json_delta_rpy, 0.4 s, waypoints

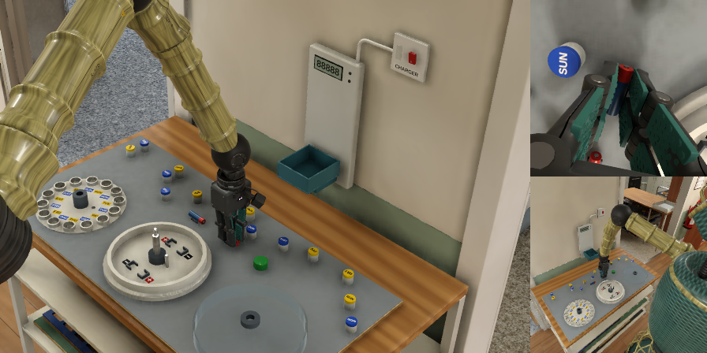R 737 -147 40, 0 0 -100, -99 14 0, 14. Base. Camera -396 -1066 1243, 66 48 -58, 60 -80 2

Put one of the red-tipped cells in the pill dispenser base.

{"arm": {"position": {"x": -27.1, "y": 11.5, "z": 55.1}, "rotation": {"roll": 0.0, "pitch": 0.0, "yaw": -0.1}, "grip": 0.07}, "base": {"forward": 0.3, "left": 0.0, "turn_left": 0.0}}
